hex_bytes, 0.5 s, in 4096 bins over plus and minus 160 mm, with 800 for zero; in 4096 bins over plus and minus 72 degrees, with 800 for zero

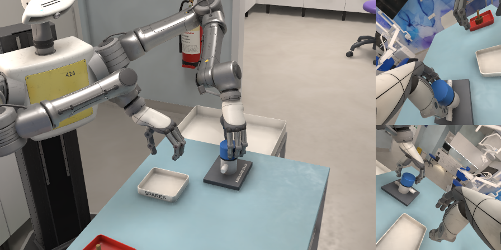R -81 743 1142, 10 99 -3, 92 -10 -37, 59, tips 12 13 134, 25 88 136, 7 89 135, -11 89 131. L 113 806 1251, -1 100 1, -18 -1 98, 64, tips 12 -11 134, 25 -91 136, 6 -91 136, -11 -92 132. Base. Camera 911, -1 50 87, 100 2 0

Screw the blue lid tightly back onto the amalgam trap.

8008008008008008006DF80080080080080080080080080080080080080F7F98037FB7FD290631800800800800800800800800800800800800800800800
